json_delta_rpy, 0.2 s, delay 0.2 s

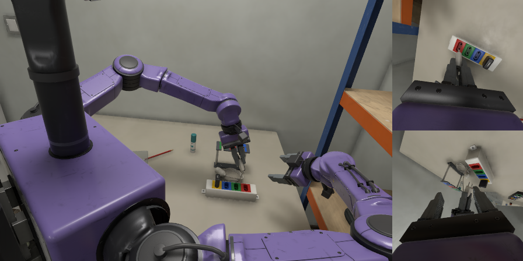R 620 -124 964, 23 79 -57, -87 -10 -49, 70. L 593 13 930, 17 -28 -94, -77 56 -31, 13. Base. Camera -55 -405 1468, 62 62 -49, 73 -68 6

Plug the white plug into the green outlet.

{"left": {"position": {"x": -4.4, "y": -2.9, "z": -9.9}, "rotation": {"roll": 8.0, "pitch": -0.4, "yaw": -2.7}, "grip": 0.00}}
